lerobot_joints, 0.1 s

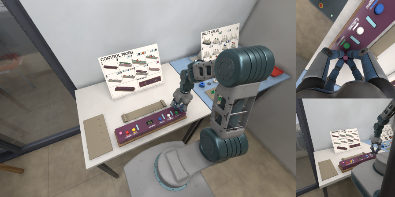R joints 92 -81 17 127 0 36 -7, 357 -225 75, 0 0 -100, 100 -7 0, 19, tips 0 -19 157, 18 0 157, 0 20 157, -20 0 157. Torso joints 594. Base. Head -23 52. Camera 9 134 759, 56 -24 -79, -39 -92 0
{"j1.pos": 91.9, "j2.pos": -80.8, "j3.pos": 16.9, "j4.pos": 127.0, "j5.pos": -0.2, "j6.pos": 36.2, "j7.pos": -6.8, "grip.pos": 12, "thumb_x.pos": 0.0, "thumb_y.pos": -18.7, "thumb_z.pos": 157.3, "index_x.pos": 18.5, "index_y.pos": 0.0, "index_z.pos": 157.1, "middle_x.pos": 0.0, "middle_y.pos": 19.6, "middle_z.pos": 157.5, "ring_x.pos": -19.5, "ring_y.pos": 0.0, "ring_z.pos": 157.1, "t1.pos": 594.2, "forward.pos": 0.0, "left.pos": 0.0, "turn_left.pos": 0.0, "pan.pos": -22.7, "tilt.pos": 52.4}

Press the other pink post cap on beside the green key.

{"j1.pos": 92.0, "j2.pos": -80.8, "j3.pos": 16.9, "j4.pos": 127.1, "j5.pos": -0.2, "j6.pos": 36.1, "j7.pos": -6.8, "grip.pos": 16, "thumb_x.pos": 0.0, "thumb_y.pos": -21.8, "thumb_z.pos": 157.4, "index_x.pos": 21.7, "index_y.pos": 0.0, "index_z.pos": 157.3, "middle_x.pos": 0.0, "middle_y.pos": 22.3, "middle_z.pos": 157.5, "ring_x.pos": -22.3, "ring_y.pos": 0.0, "ring_z.pos": 157.3, "t1.pos": 594.3, "forward.pos": -0.1, "left.pos": 0.0, "turn_left.pos": 0.0, "pan.pos": -22.6, "tilt.pos": 52.4}
